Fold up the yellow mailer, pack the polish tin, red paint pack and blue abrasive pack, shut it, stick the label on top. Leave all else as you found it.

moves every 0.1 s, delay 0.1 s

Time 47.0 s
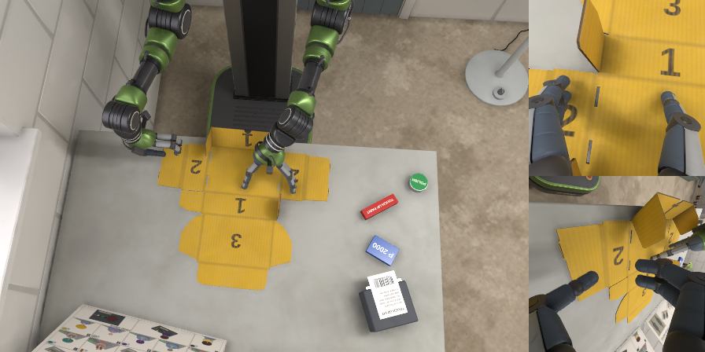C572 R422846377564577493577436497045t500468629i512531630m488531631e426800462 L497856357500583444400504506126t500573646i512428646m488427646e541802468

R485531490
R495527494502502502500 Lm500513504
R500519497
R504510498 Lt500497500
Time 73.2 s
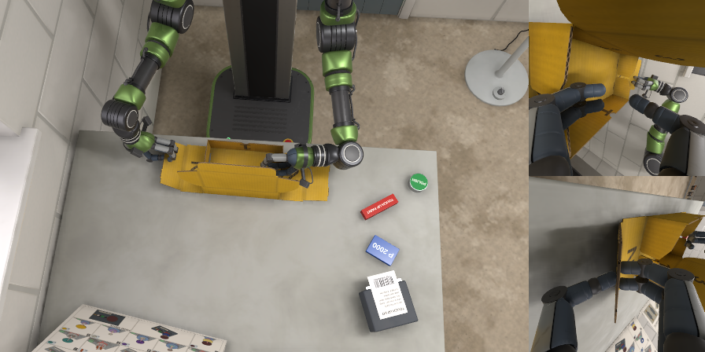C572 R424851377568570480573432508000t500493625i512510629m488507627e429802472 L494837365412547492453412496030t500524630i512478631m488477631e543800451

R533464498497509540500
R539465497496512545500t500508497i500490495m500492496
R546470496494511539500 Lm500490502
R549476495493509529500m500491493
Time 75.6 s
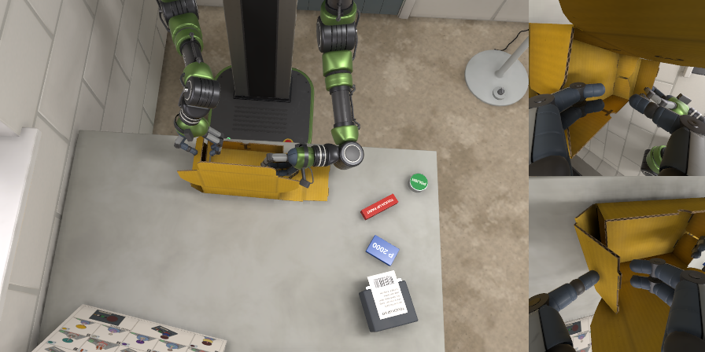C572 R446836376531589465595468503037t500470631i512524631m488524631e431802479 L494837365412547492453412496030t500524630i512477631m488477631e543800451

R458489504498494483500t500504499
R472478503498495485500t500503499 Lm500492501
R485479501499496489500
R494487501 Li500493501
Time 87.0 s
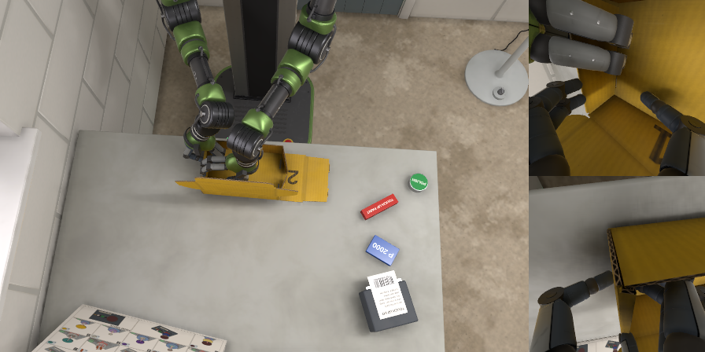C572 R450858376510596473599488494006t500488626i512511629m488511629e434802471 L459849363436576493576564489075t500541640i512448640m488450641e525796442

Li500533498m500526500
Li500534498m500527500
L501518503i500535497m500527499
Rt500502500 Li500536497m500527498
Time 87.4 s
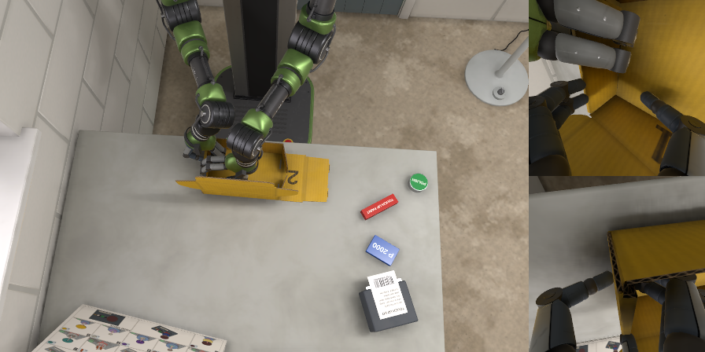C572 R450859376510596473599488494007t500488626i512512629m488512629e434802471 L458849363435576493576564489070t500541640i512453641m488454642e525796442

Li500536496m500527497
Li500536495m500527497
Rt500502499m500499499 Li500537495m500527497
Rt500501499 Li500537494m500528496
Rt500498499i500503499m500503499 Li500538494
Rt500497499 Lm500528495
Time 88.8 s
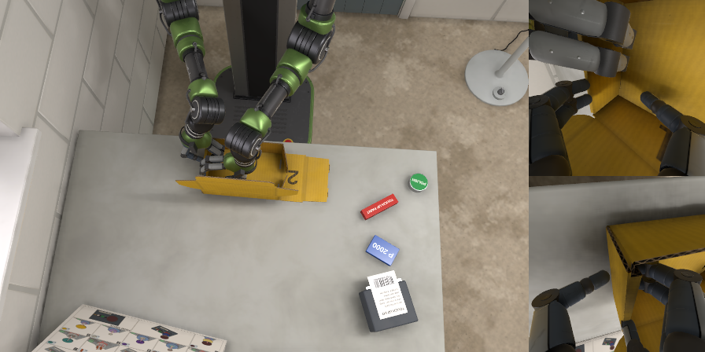C572 R450854376525592469596474500018t500482629i512517630m488517630e432802476 L457848363435576493576564489066t500541640i512457641m488459641e524796442

R501486497498498495500i500501500
hold
R501498497t500500501 Lm500529493
Ri500499500m500499500
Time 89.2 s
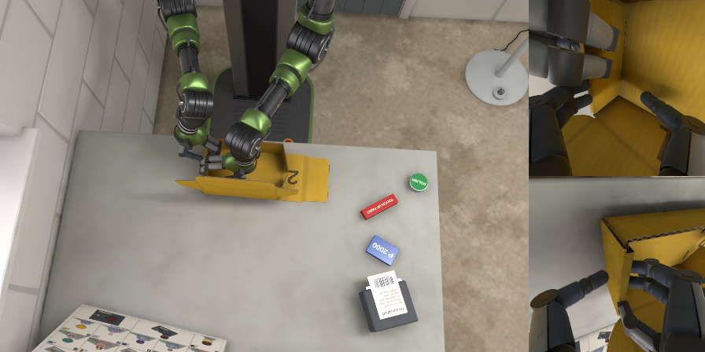C572 R450850376532589467595467503019t500481629i512518630m488518631e431802477 L457848363435576493576564489066t500541640i512457641m488459641e524796442

Rt500504500i500495500m500495500
Rt500505500
Rt500505500i500495500m500495500
Rt500505500i500495500m500495500
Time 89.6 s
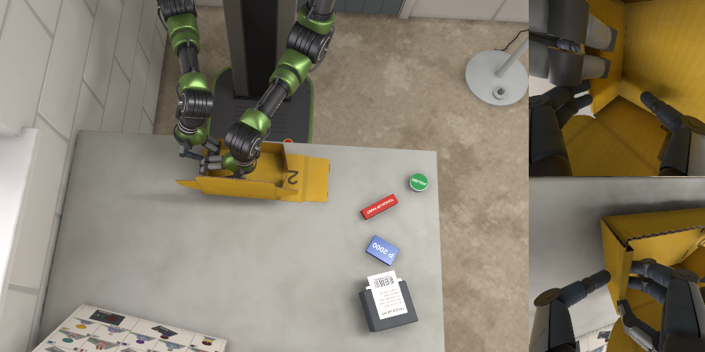C572 R450850375532589467595467503011t500485629i512514631m488514631e431802477 L457848363435576493576564489065t500541640i512458640m488459641e524796442

Rt500505500i500501500m500500499
Rt500505500i500501500m500501500 Lm500529493
Rt500503498i500496498m500496498
Rt500509493i500490495m500489495
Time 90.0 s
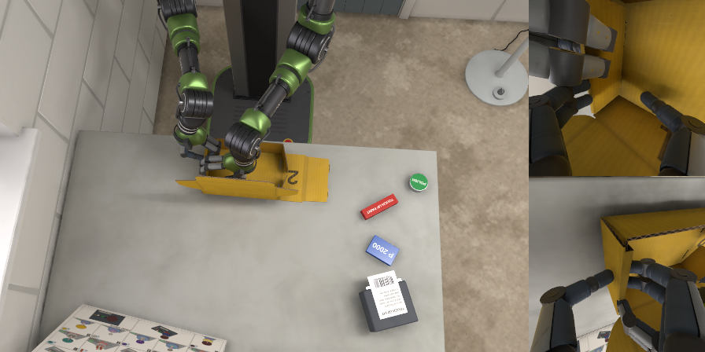C572 R450850375531589467595468503008t500489630i512514631m488514631e431802477 L457848363435576493576564489065t500541640i512458640m488459641e524796442

Rt500515488i500485492m500484492 Lm500529493
Rt500515487i500485491m500485491 Lt500501501i500536494m500529495
R500502498t500515489m500485492 L507517503t500502504i500535499m500529499
R500505498i500486492 L506510503i500534500m500528500
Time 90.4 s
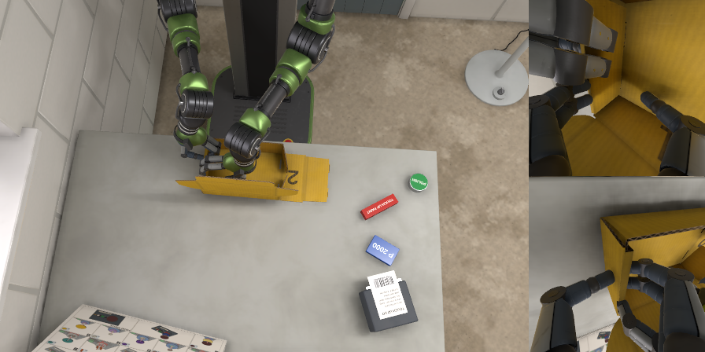C572 R450850375531589467595468503004t500490628i512511630m488511630e431802477 L457848363436576493576564489066t500542641i512458641m488459642e524796442

R500507498 L504502503i500533500
R500509498 L500495503i500531498m500527498
L505488502m500524497
R501508499 L515481501500499495500t500500499i500519498m500515498
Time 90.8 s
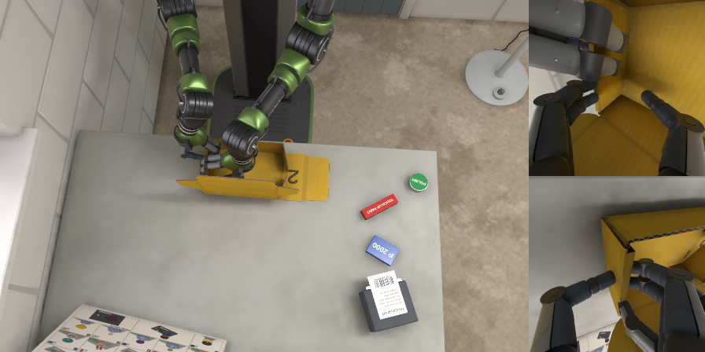C572 R450851375531589467595468503004t500492626i512512630m488513631e431802477 L457844363438578494578561491054t500543644i512471646m488474646e523796441

L528479500499499495500t500491487i500493500m500490500
L540480500498499494500t500489485i500484500m500480501
L548487501496500492500t500489488i500478502m500478502
L556494502495500490500t500489494i500486500m500487500
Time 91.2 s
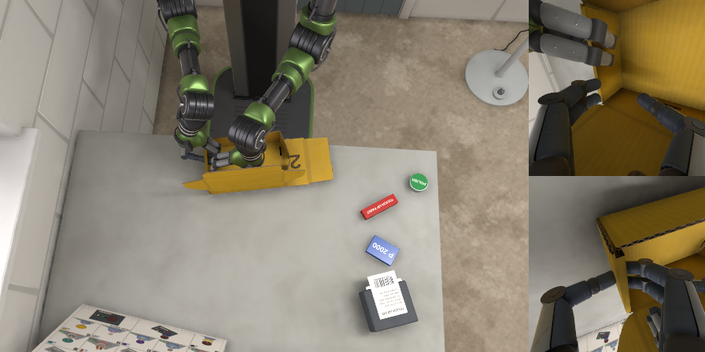C572 R450851374531589467595468503003t500492626i512511629m488514631e431802477 L469838363444582491582556490053t500533631i512463646m488463646e527797444

L562500502495500488500t500490499
L565501502495499488500t500494500
L565502502495499488500t500495500
L565502503495499488500t500498499i500504499m500503499
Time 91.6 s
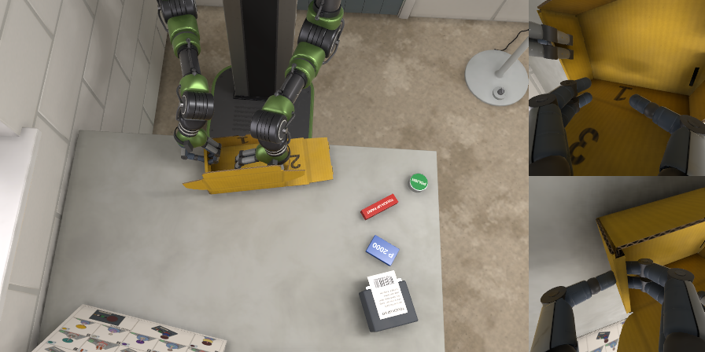C572 R450851374531589467595468503003t500492626i512511629m488514631e431802477 L491838363455588486589543487050t500524630i512456646m488457646e533800451

L563503502495499488500t500492495i500512497m500511497
L561505502495499488500t500498500i500508489m500508489
L551512502495499489500i500509486m500509486
L539522502496500492500i500506488m500506488
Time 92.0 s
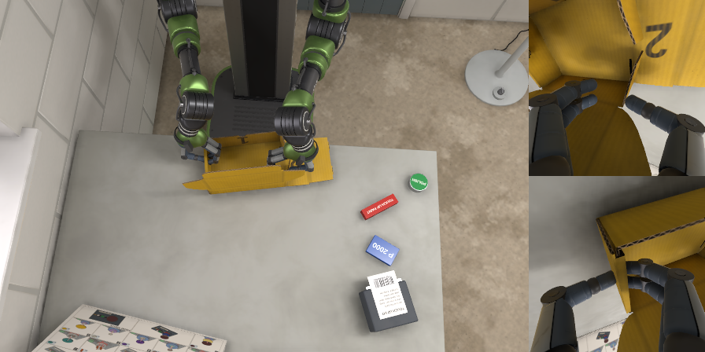C572 R450851374531589467595468503003t500492626i512511629m488514631e431802477 L512840364467592480594530486035t500520629i512468637m488468637e537801458

L523533501498500495500i500508494m500508494
L511543501499500497500i500509498m500509498
L496540501i500501499m500505499
L482534504m500502504
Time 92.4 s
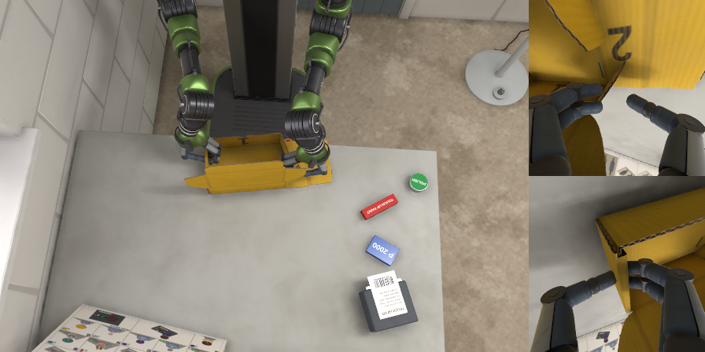C572 R451851374531589467595468503004t500492626i512511629m488514631e431802477 L518849363471593477595526485027t500521630i512476631m488478621e539801461

L473529507i500496500
L470525507m500497514
L474523505
L481521503m500490519
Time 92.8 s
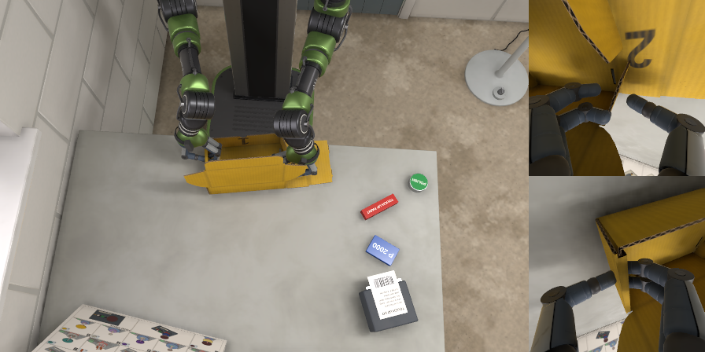C572 R451851375531589467595468503004t500492626i512511629m488514631e431802477 L509851364471593476595526485024t500521630i512472631m488487610e537801460

L495519502t500496498i500503499
L508517502
L519504501503500500500
L523486500m500491518
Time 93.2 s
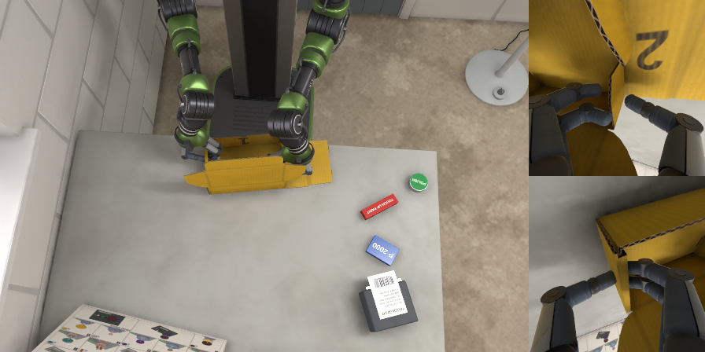C572 R451851375531589467595468503004t500492626i512511629m488514631e431802477 L510851365471593477596526485020t500518628i512475630m488486611e538801460

L522473499505500503500t500501500m500491516
L518467498508501506500t500507501i500497500m500491510
L514467497511502510500t500513502i500495501m500489506
L512471498514502513500t500513502i500494501
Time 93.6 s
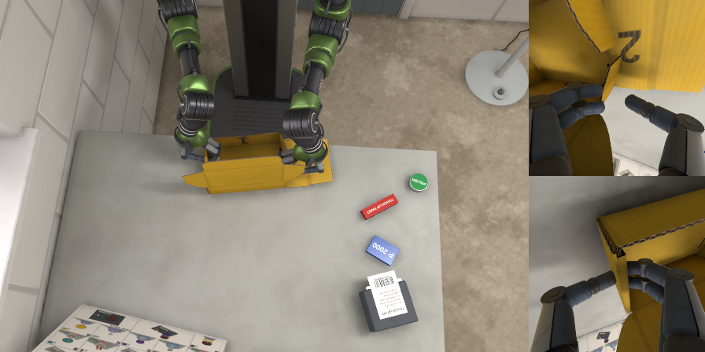C572 R450851374531589467595468503003t500492626i512511629m488514631e431802477 L517841364466593485594532487031t500523629i512473630m488476628e538801457

L511477498515502514500t500509501
L510479498516502515500i500498500
L508484498513502512500
L504490499
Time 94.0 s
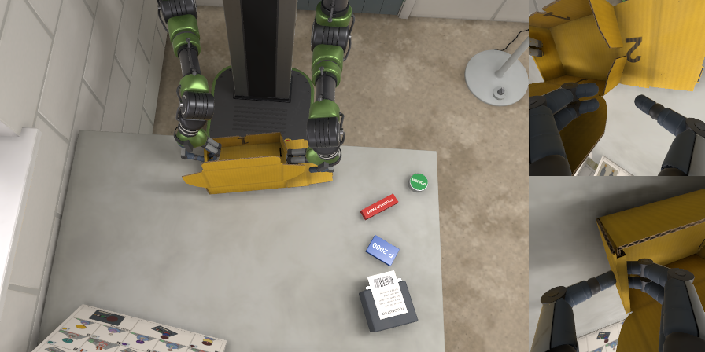C572 R450851374531589467595468503003t500492626i512511629m488514631e431802477 L520834364450587502586550492045t500532630i512469631m488470631e539799447

L501496501503501503500
hold
hold
hold
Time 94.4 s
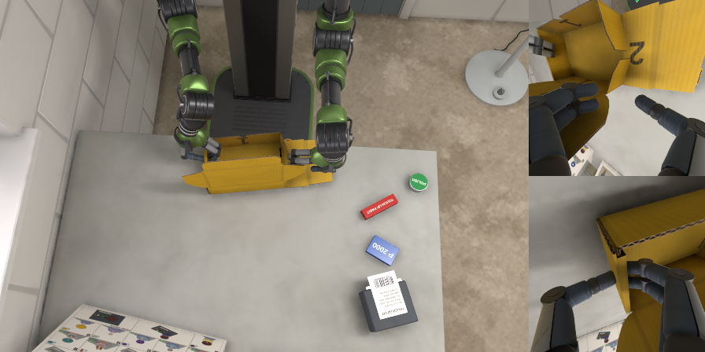C572 R450851374531589467595468503003t500492626i512511629m488514631e431802477 L520833364448585504585552492045t500532630i512469631m488470631e539799446

hold
hold
hold
L500500501
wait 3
R500503501
R500500501500500500500
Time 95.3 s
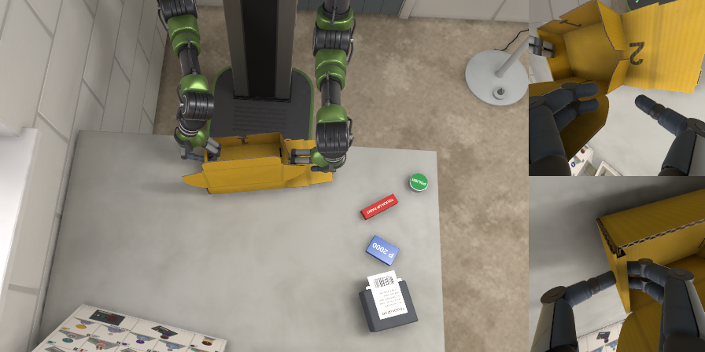C572 R450851374531589467595468503003t500492626i512511629m488514631e431802477 L520833364448585504585552492045t500532630i512469631m488470631e540799446

R500499501500502500500
R500500501499504500500
R500500501500505499500
R500501502t500514490i500487493m500484491
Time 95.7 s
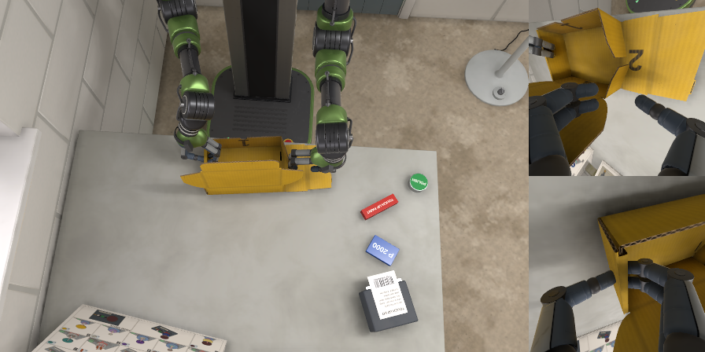C572 R450851374530589466595469501003t500491626i512511629m488513631e431802478 L520833364448585504585552492045t500532630i512469631m488470631e540799446

R501503502500500499500
R501505501500498500500
R502507501500497500500
R502509501500497500500
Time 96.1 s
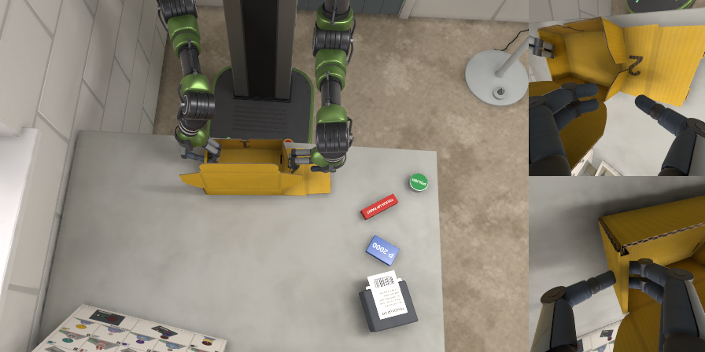C572 R450851374530589466595468501003t500492626i512511630m488513631e431802477 L520833364448585504585552492045t500532630i512469631m488470631e540799446

hold
hold
R502508502t500513492
hold
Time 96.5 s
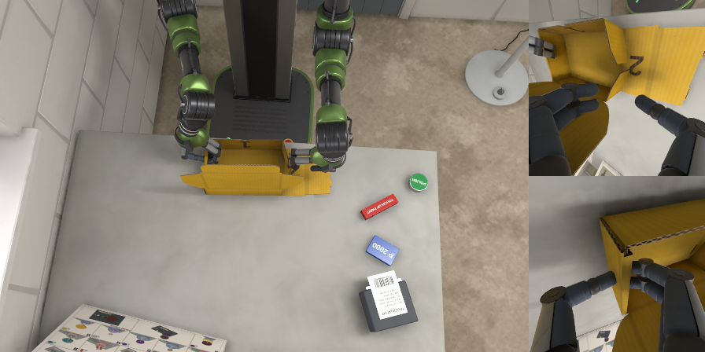C572 R451851374530589466595469503003t500492625i512512630m488513631e431802477 L520833364448585504585552492045t500532630i512469631m488470631e539799446

hold
L502508499495498499500t500496500i500504500m500504500
L503516498491496498500t500492500i500508500m500507500
L504523498489495498500t500494498i500504499m500504499
L504525498489495498500t500497500i500502500m500503500
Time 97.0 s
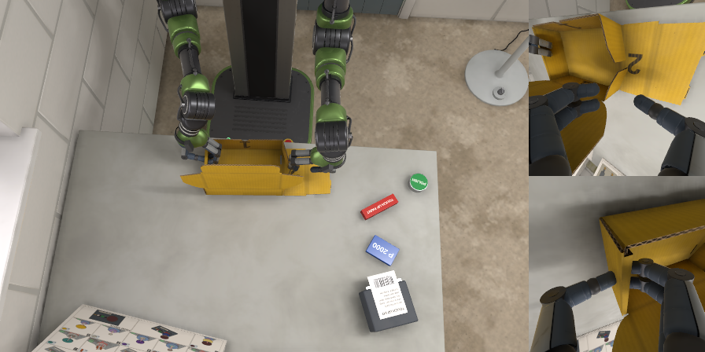C572 R451851374530589466595469503003t500492625i512512630m488513631e431802477 L521836363449586498586550492036t500527630i512474631m488474631e540800451

L502528498491496498500t500495500i500505500m500505500
L501530499493497499500t500496501
L499532499495498499500
L497532499t500495498i500504499m500504499
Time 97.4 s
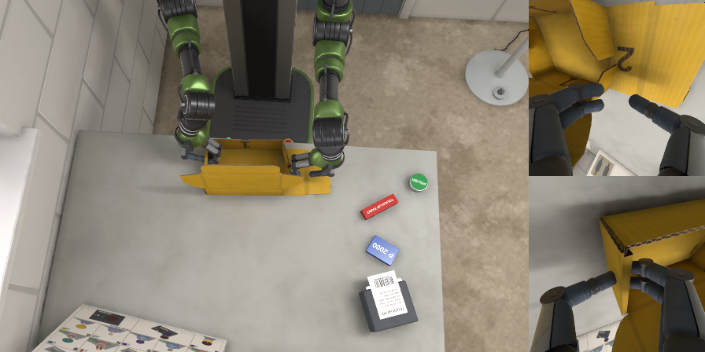C572 R451851374530589466595469503003t500492625i512512630m488513631e431802477 L521846362451586487587548490027t500522629i512478630m488478631e540801457

L488524499t500488493i500508496m500509496
L478514499t500500501i500501500m500501500
L471506500t500503502
L470502500m500496502
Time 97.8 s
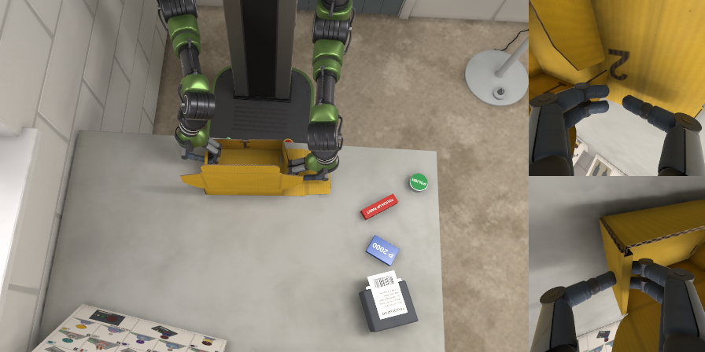C572 R451851374530589466595469503003t500492625i512512630m488513631e431802477 L517854362452586485587547490016t500516627i512483629m488483629e539801457

L477500500
L487499500
L504499501
L519499503m500498500
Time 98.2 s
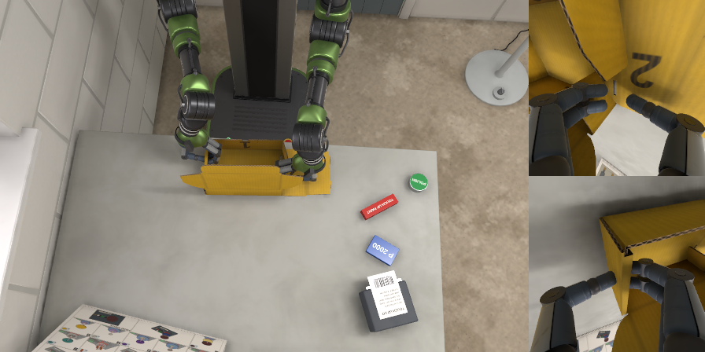C572 R451851374530589466595469503003t500492625i512512630m488513631e431802477 L510854362452586485588547490023t500521629i512480630m488481630e538801456

L529500509
L531500516m500499500
L523500527
L511499533m500501500
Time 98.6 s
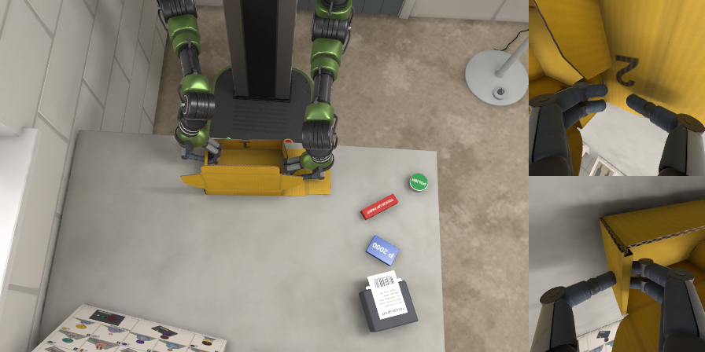C572 R451851374530589466595469503003t500492625i512512630m488513631e431802477 L519854365451586485587548490023t500521629i512480630m488479630e540802462

L495500532
L482501525
R500508502501500499500 L472501515
L470501508i500499501
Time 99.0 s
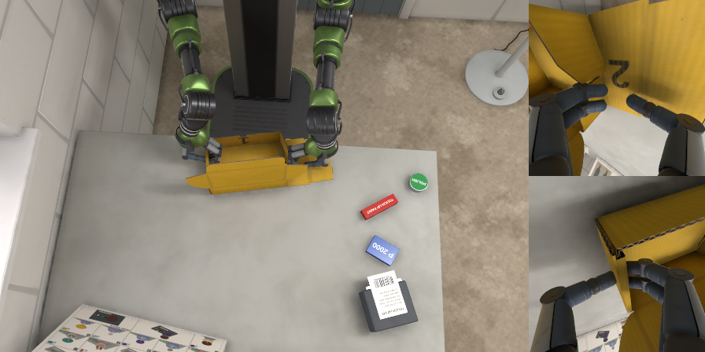C572 R451851374530589466595469504004t500492625i512511629m488515631e431802477 L517854375452586485587547490023t500521629i512481630m488480630e541802470

L476500503
L486500501
L502500500
L517499497t500504500i500495500m500495501
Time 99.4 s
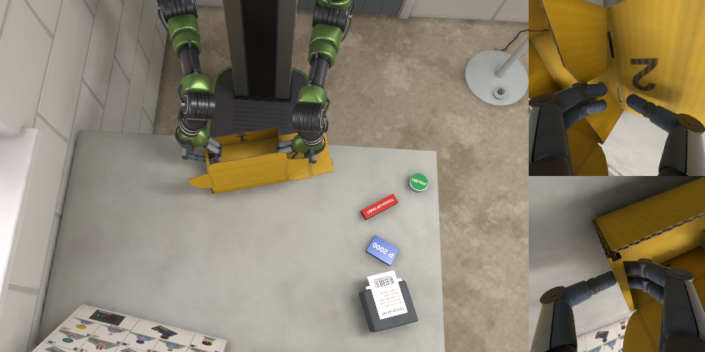C572 R451851374531589466595469504004t500492625i512511629m488515631e431802477 L510854376452586485588547491023t500521629i512480631m488480630e541802469

L533493492501500501500t500511500i500487499m500488500
L543487487502500502500t500511500i500485499m500489500
L548481484505500505500i500490500
L549479485509501507500i500498500
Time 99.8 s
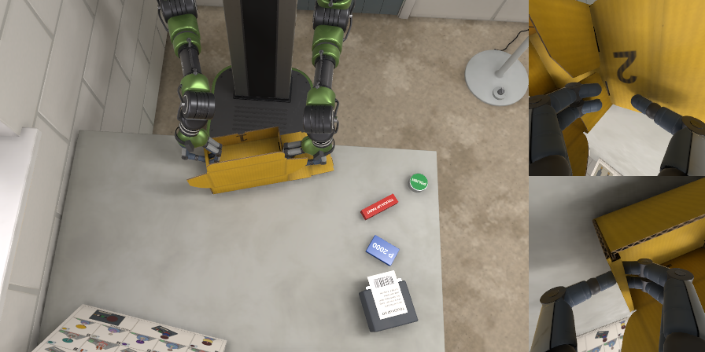C572 R451851374531589466595469504004t500492625i512510629m488515631e431802477 L521851373450586487587549491044t500530630i512468630m488471631e541802466

L548477486512501510500i500502500
L545477487513501511500
L531484491509501508500
L516491495505501504500
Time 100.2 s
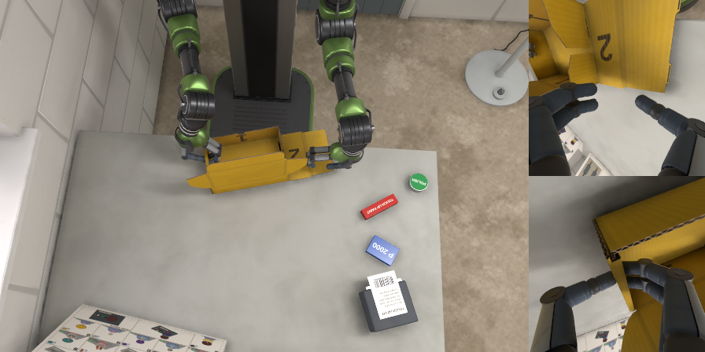C572 R451851374531589466595469504004t500492625i512510629m488515631e431802478 L537843368440580498580560498046t500532630i512468631m488469630e544800453

hold
hold
L499500501
R500507502
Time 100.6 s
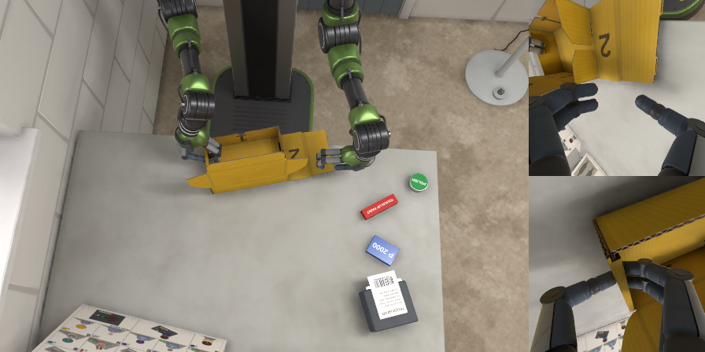C572 R451851374531589466595469504004t500492625i512510629m488515631e431802477 L539842368438579501579562499046t500532630i512468631m488469630e544800451

R500503502
R499500502
R499500502501505499500
R499500502500509499500
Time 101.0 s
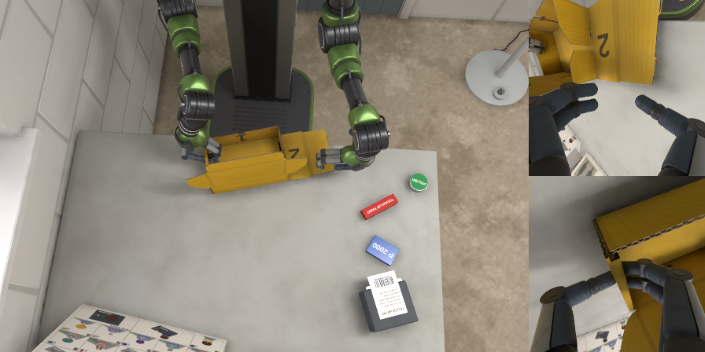C572 R451851374531589467595468504003t500491626i512510629m488514631e431802477 L539842368439579501579561499046t500532630i512468631m488469630e544800452

R500500502500511500500
R500500502500512500500
R500500501500509500500
R500501501500506499500
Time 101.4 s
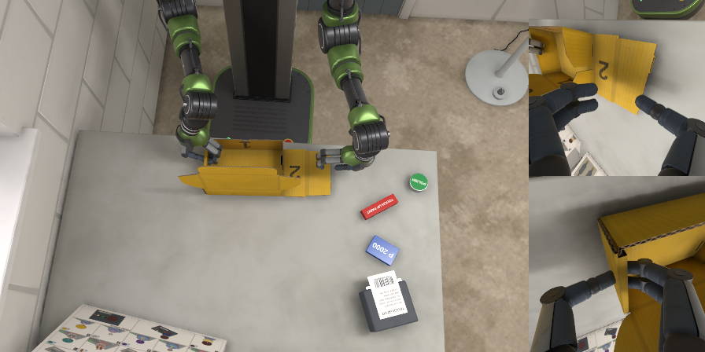C572 R451851375527589463595469492003t500491626i512511630m488513631e431802477 L539842368439579501579561499046t500532630i512468631m488469630e544800452

R500502501500500499500
R501504501500496499500
R501506501500493500500
R501508501500492500500
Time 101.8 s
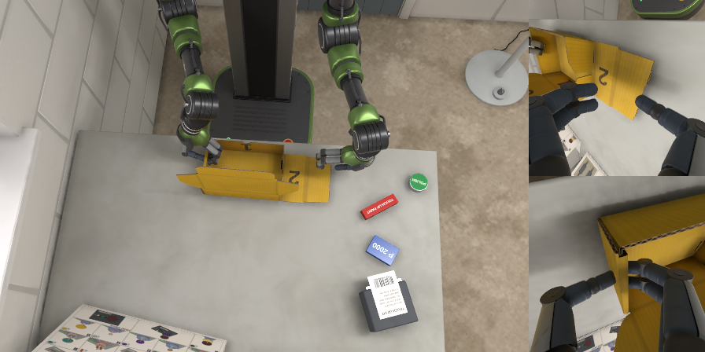C572 R451851375527589463594468492003t500491626i512511630m488513631e431802477 L539842368439579501579561499046t500532630i512468631m488469630e544800452

hold
Ri500485491m500485492
hold
hold
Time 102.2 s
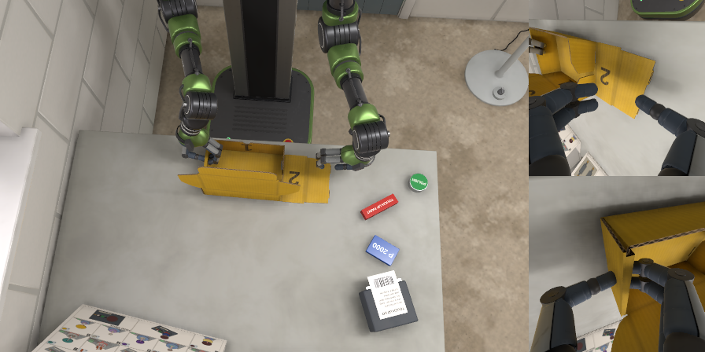C572 R451851374529589465595469497003t500492624i512512630m488513631e431802477 L539842368439579501579561499046t500532630i512468631m488469630e544800452

R501507501500499499500 L499510488500504500500
L498521477500507500500
L496531476500508500500
L496534485
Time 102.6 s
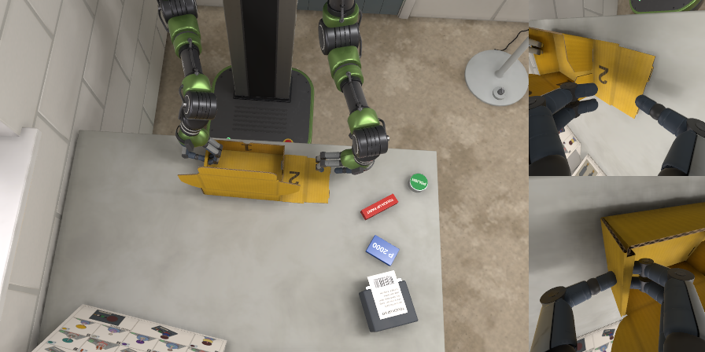C572 R451851374529589465595468498003t500492624i512512630m488513631e431802477 L539846363439579504579562495046t500532630i512468631m488469630e545799445

Rt500512493i500486492m500484491 L495528495
L496518499
L495509501
L495504501
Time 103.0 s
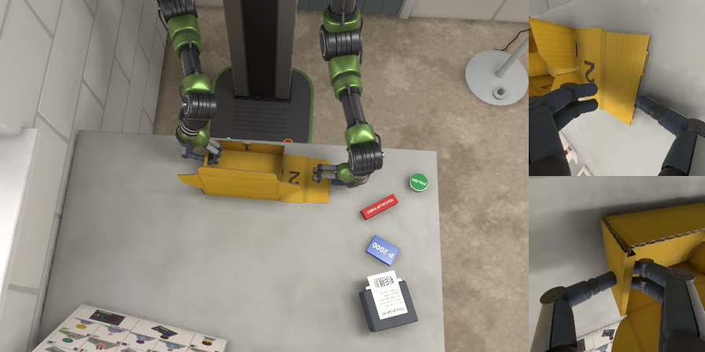C572 R451851374529589465595468498003t500492624i512512630m488513631e431802477 L537855361439579506578562493046t500532630i512468631m488469630e545798444

L493502501
L490501502
L489501502
L488501503
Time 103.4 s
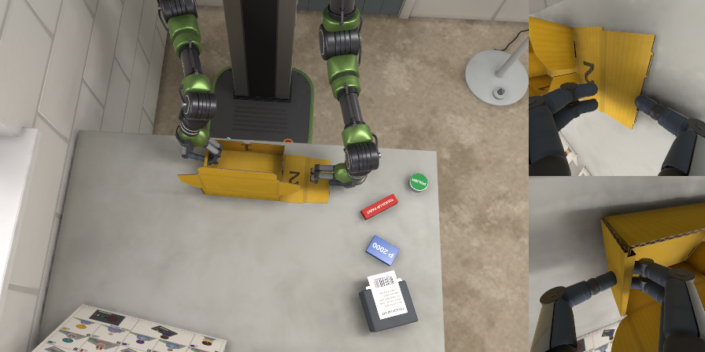C572 R451851374529589465595468498003t500492624i512512630m488513631e431802477 L535856361439579505579561492047t500533629i512468631m488469630e544798445

L489499503t500499501
L490495503t500497501
L490491503t500495501
L489487503t500492500
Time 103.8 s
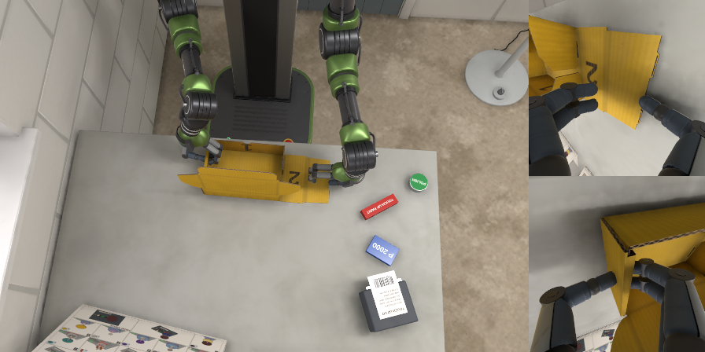C572 R451851374529589465595468498003t500492624i512512629m488513631e431802477 L534854361440580505580560492053t500538630i512468631m488469630e544799445

L488483502t500490499
L485483503t500487498
L483484503t500486498
L480487504t500484497
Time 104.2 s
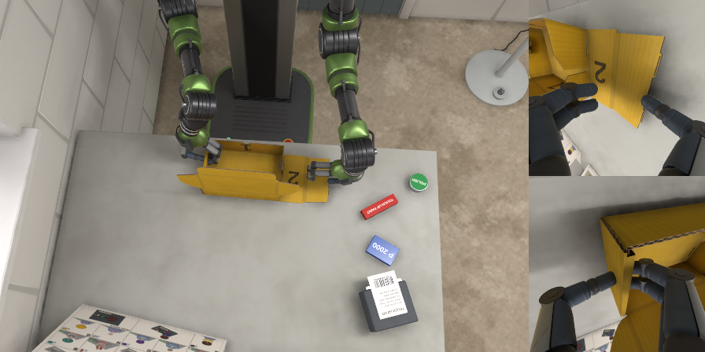C572 R450851374529589465595469498003t500491624i512512629m488512630e431802477 L533849361441580505580560492054t500540631i512468631m488469630e543799446

L478489504t500484497
L477493505t500486498i500504500m500504500
L481500506499500502500t500486501i500512500m500512500
L488506507496500500500t500491503i500512500
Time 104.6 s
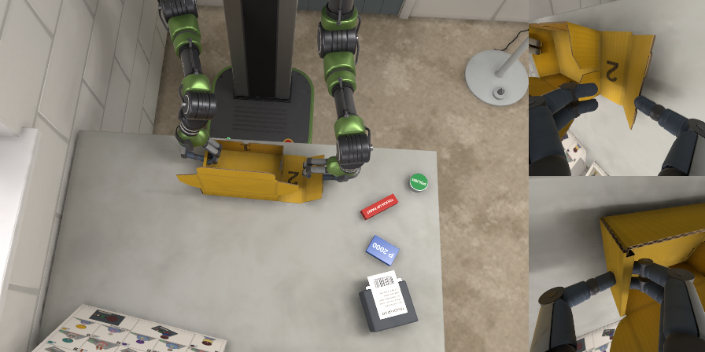C572 R450851374529589465595468498003t500491624i512511629m488512630e431802477 L528843362441581504580559492036t500524625i512470631m488470630e542799446

L496509508494500499500t500494505i500512500m500512500
L501509509493500498500t500501505i500505500m500505500
L502509508493499497500t500503506i500505500m500505500
L502509508493499497500t500505505i500501500m500501500
